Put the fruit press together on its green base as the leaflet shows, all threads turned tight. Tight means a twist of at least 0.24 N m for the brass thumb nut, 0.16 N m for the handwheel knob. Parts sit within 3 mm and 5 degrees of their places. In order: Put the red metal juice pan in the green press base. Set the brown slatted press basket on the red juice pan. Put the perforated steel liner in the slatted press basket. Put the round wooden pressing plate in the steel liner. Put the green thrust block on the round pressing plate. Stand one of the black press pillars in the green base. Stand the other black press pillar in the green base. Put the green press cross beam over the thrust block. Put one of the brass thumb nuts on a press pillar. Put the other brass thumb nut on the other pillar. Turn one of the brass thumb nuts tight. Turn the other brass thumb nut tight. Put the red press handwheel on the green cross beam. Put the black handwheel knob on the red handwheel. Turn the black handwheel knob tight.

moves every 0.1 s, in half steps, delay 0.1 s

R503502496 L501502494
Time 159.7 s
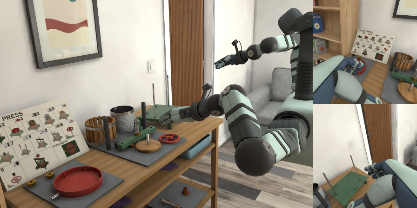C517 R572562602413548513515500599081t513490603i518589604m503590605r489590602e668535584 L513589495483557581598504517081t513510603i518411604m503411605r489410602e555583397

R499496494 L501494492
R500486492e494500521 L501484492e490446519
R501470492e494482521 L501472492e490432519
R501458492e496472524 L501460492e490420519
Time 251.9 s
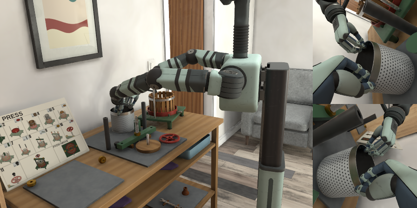C517 R454624651466594507438483423001t513533605i518547606m503548605r489549602e551559666 L441624622473594523481518403001t513468604i517454606m504454606r489452602e498562542

Rt502520490i499486494m501490496r501496498 Lt501487494i500510496m500505497r500503499
Rt505531481i498478489m501487494r501494498 Lt504474486i499518492m501511495r501505498
Rt505533478i498477488m501487493r501494498 Lt505466478i498523488m501514493r501507497
Rm500487493
Rr500494497
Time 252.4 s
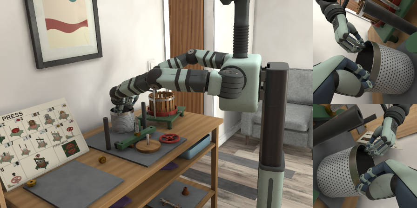C517 R454625651466594507439483423000t513536603i518545605m506545605r490548602e551559666 L441624622473594523481518403000t512465603i517456605m503455605r490453602e498562542

Lt506467479
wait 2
R502482498 L503484496
R502468498 L501468496
R504460499 L501458496
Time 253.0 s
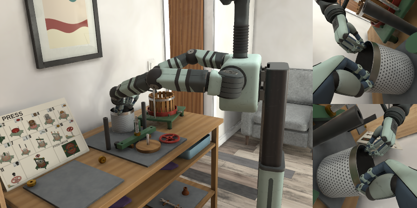C517 R454624651466594506439483423000t513536603i518545605m507545605r489548602e551558666 L441623622473594522481518403000t512465603i517456605m502455605r489453602e498561542

R506466499 L505462495
R504476499 L505476495
L501490496
hold
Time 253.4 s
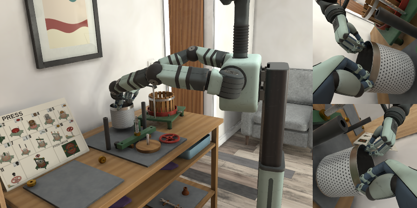C517 R454617651466594506439483423000t513536603i518545605m507545605r489548602e552554667 L441616622473594523480518404000t512465603i517456605m501455605r490453602e498557541

hold
R502466500500500500500 L503466496500496500500
R502434500500498500500t506532479i498478487m498487492r501493497 L505432497m503513492
R504414499 L505412495502496500500
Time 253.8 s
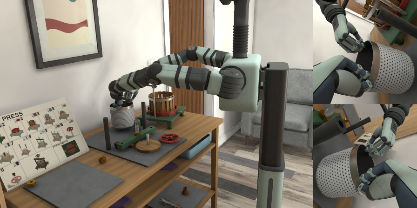C517 R454617651466594506439483423000t513536603i518545605m507545605r489548602e552553667 L441616622473594522481517403000t512465603i517456605m501455605r490453602e498555541

R504410499502498500500m499487493 L505410495502496500500
R502408498502498500500m502490495 L503408493500496500500
R500410498500496500500 L505408493500494500500
R503410494500496500500m501488494 L508408489500492500500e510460490
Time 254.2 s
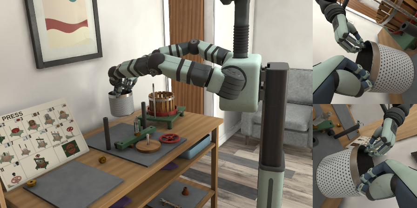C517 R454596651466594506441484421000t512536603i517545605m503545605r490548602e554543665 L441596622473594522483518403000t512465603i517456605m502455605r490453602e500544539

R506410491500496500500 L511410486500492500500
R509410487500494502500 L514408480500492500500
R509412485500494502500 L516410479500492500500
R509412483500494500500 L517410477500490502500
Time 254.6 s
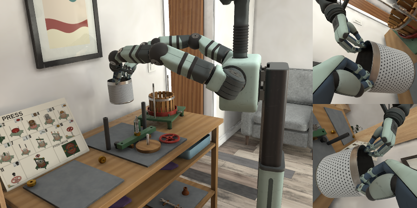C517 R454580650466594505444484419000t512536603i517544605m501545605r489547602e555535661 L443579620472594521487518402000t512465603i517456605m502455605r490453602e503534535

R509414483500492500500 L519414477500490500500
R509420483500492500500 L517420477500490500500
R509430485500494500500 L514430480500492500500
R508458491 L511458486
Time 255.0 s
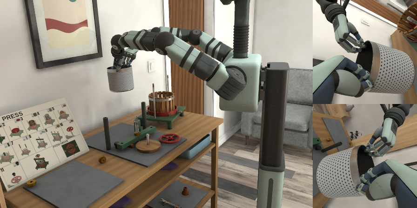C517 R456560646465594502450483415000t512536603i517544605m501545605r489547602e554530655 L447559615470594519494518402000t512465603i517456605m502455605r490453602e509524532

R507486497 L505484493
R504498501
hold
B499499499
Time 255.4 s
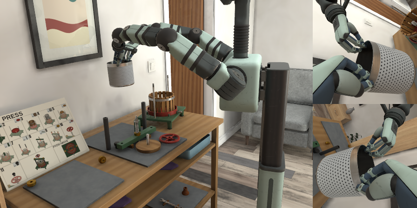C517 R456555644465594502451484414000t512536603i517544605m501545605r489547602e553528653 L448554614470594519495518402000t512465603i517456605m502455605r490453602e510521531

B495493490
B488482473
B480471456
Lt506468480m502514492 B473463444
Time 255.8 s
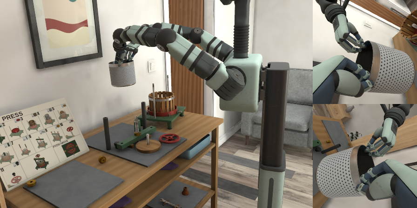C517 R461555650466594504448485416000t512536603i517544605m501545605r489547602e560528657 L451555619472594520492519402000t512465603i517456605m502455605r490453602e513521536

B471460439
B472461441
Lt506468480m500512493 B478468452
B485479469
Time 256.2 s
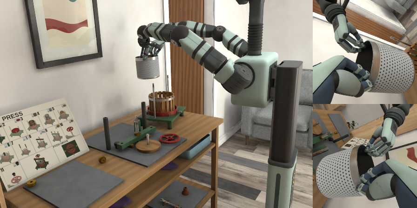C517 R499554687466594508435483426000t512536603i517544605m501545605r489548602e595528673 L485553659474594524475517405000t513465603i517456605m505455605r490453602e527521563

B494492488
Rt506532480m503487493r501495498 Lm502514492
hold
hold
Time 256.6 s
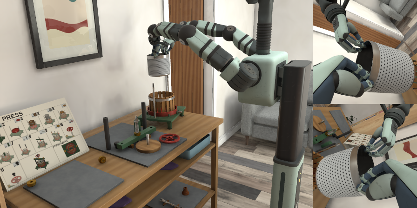C517 R512554695467594510431483430000t512536603i517544605m501545605r489547602e605529676 L496553668476594525470518406000t512465603i517456605m502455605r490453602e532522571

hold
Lm500513493r500507497
hold
hold
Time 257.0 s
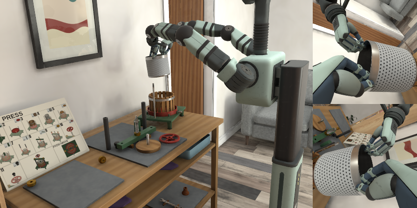C517 R510555695467594511430483430000t513536603i518544605m507545606r490545601e606528677 L494554667476594525470518406000t513465603i518456605m505455606r490456601e532521570

Rm498487492
L495502495
R503504493500498500500 L503504493500498500500
R510524481500494500500 L517526477500492500500
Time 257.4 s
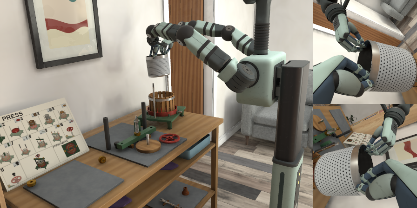C517 R509555694467594511431484430000t513536603i518544605m502545606r490545601e606528677 L493554667476594526470518406000t513464603i518456605m506455606r490459599e532521571

R512548470502488502500 L524548460502488500500
R509566465502486502500 L525566456502486500500
R504576468500486500500 L520576461500484500500
R499576482500488500500r500498499 L513576474500488500500
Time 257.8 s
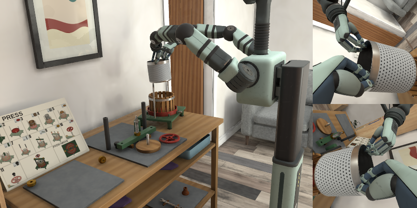C517 R511564689466594509436484425000t512536603i517544605m501545605r490545601e609529681 L497564661474593524478519404000t513464603i518456605m506455606r490459599e530519561

R500566492500492500500 L509564487500492500500
R502536498500496500500 L507536495
R504508499
L507496495
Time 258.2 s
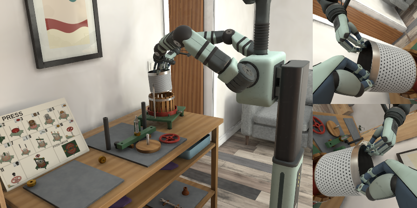C517 R510578687466594506442484420000t512536603i517544605m501545605r490545601e608534683 L498577658473594522485519403000t513464603i518456605m506455606r490459599e528521558

hold
hold
R502502498 L500502498500500502500
R509516498502502509500t507532480r500499500 L509516498502500509500
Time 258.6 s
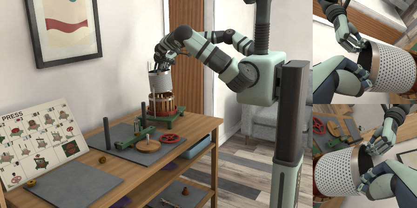C517 R510577687465594506442484420000t512536603i517544605m501545605r490546601e608534683 L498577657473593523484519403000t513464603i518456605m506455606r490459599e528520558

R515526497507502516500 L515524495506500513500
R515516495506500511500 L516516493506500511500
Lt506469481m499514492
hold
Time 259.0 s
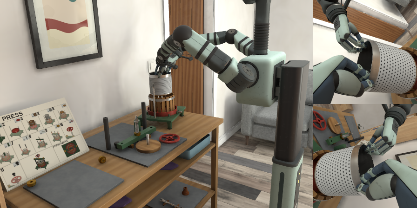C517 R512582687459591509443482420000t512536603i517544605m501545605r490546601e613534687 L500581657466591525483520404000t513465603i518456605m506455606r490459599e528520556

Ri498478488m503486491
Lm502515490
R504504501 L502504498
R506508499502500502500 L505510497502500502500
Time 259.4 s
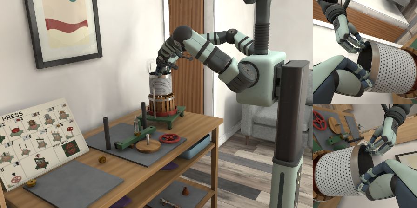C517 R511582687459591509443482420000t513536603i518544605m503545605r490546601e613534687 L500581657466591525483521404000t513465603i517456605m502455606r490459599e528520556

R507510497 L503512496
R505510497 L501510496
R502512498 L501510496e491514504
R502510498 L501510496
